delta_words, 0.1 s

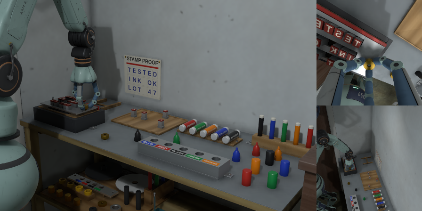R -269 433 1400, 0 100 0, 78 0 -63, 22, tips 0 -19 146, 16 10 146, -17 9 146. Base. Camera 517, 0 29 96, 100 -1 0

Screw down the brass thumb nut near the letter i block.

R left 1 cw 30 close 15t500507497i490496496m510494495 B500500500
